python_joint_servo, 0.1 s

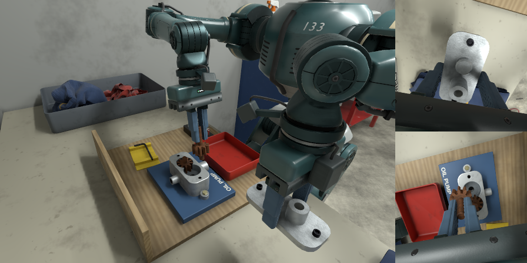R joints 97 17 -93 97 -81 77 -11, 423 34 160, 0 21 -98, 100 1 1, 11. L joints 93 61 -86 110 -87 96 -40, 429 279 163, 0 1 -100, -100 -1 0, 58. Torso joints 355. Base. Camera 667 398 432, -47 -72 -51, -84 54 1
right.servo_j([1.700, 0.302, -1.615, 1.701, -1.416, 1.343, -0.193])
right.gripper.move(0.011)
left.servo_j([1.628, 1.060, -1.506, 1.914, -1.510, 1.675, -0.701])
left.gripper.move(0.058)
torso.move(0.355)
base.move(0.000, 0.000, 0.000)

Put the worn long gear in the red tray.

right.servo_j([1.587, 0.562, -1.553, 2.030, -1.484, 1.102, -0.128])
right.gripper.move(0.000)
left.servo_j([1.629, 1.060, -1.505, 1.915, -1.510, 1.676, -0.700])
left.gripper.move(0.048)
